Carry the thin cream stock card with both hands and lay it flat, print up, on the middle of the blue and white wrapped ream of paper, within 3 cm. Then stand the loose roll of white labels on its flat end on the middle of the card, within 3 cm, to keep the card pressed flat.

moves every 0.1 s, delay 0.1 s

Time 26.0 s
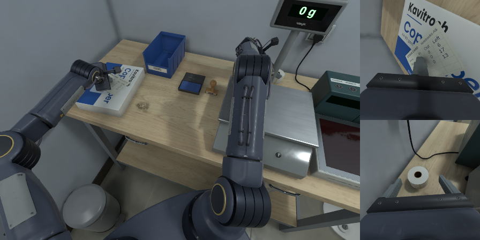C554 R620636424580558514517500401100e551577344 L419638410498573569516568429000e397599295

hold
R502501499
R505504500
R510510502
R513514503
R515516503
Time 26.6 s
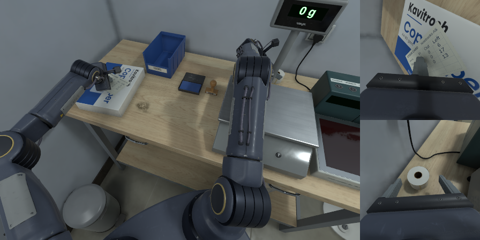C554 R623639425580558514517500401100e554581346 L419638410498573569516568429000e397599295

R517517503
R514515502
R511511502
R507506501
R504504500
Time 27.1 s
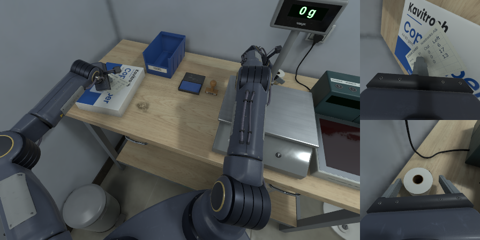C554 R630647427580558514517500401100e558590348 L419638410498573569516568429000e397599295

hold
hold
R499498499500500500460
R499499499500500500460
R500499499500500500460
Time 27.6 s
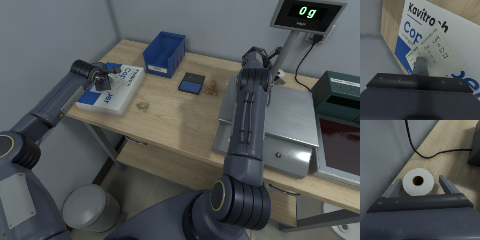C554 R631648427580558514517500401100e558590348 L419638410498573569516568429000e397599295

hold
R500499499500500500471
hold
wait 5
R498495499 L499498500500501500510
R495489500500499500500 L498492498
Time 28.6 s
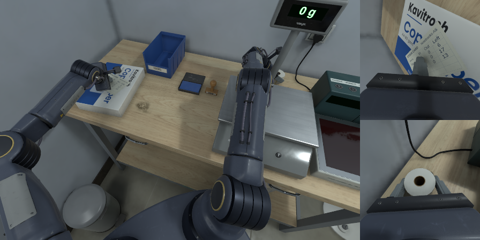C554 R631648427580558514517500401072e558590348 L419638410498573569516568428000e397599295

R488479503500497500500 L493486491
R480473504500496500500 L487481481501500500518
R470470507500495500500 L479484471
R461471510500493500500 L473487465500500500508
R455475511500491500500 L469491460
